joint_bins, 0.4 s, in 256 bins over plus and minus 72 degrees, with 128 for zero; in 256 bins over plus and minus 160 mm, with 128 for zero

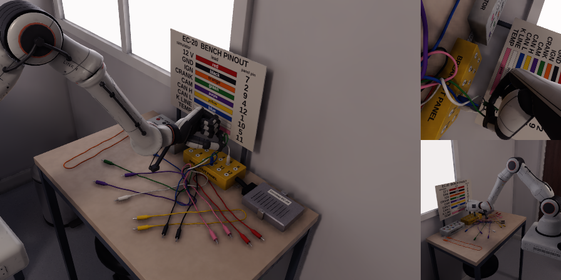R joints 8 42 107 17 -55 -64, 826 -154 125, 65 -70 -30, 74 67 4, 0, tips 25 54 155, 26 78 157, 9 65 87, -14 62 78, -32 60 71. Torso joints 582. Base. Camera 54 -709 778, 64 52 -57, 66 -75 6

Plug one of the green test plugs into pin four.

129 132 128 124 123 129 0 128 128 128 128 128 128 128 128 129 128 128 128 128 128 128 128 128 128 128
